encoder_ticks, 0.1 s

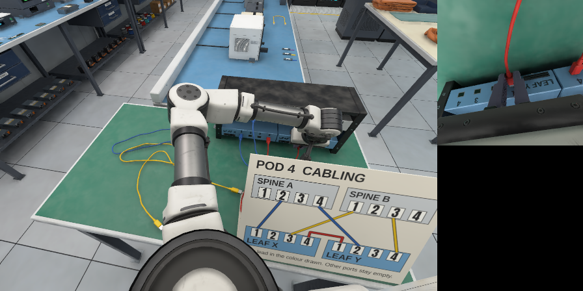R joints -5 96 99 109 -67 -78 -88, 640 -391 54, 40 -15 -91, 35 94 0, 13. Torso joints 688. Base. Head -10 50. Camera 245 -14 595, 63 -11 -77, -18 -98 0
1994,3136,3173,3288,1286,1164,1046,13,688,0,0,2048,1933,2617

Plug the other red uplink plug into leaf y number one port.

1997,3133,3174,3266,1288,1167,1059,0,688,0,0,2048,1932,2617
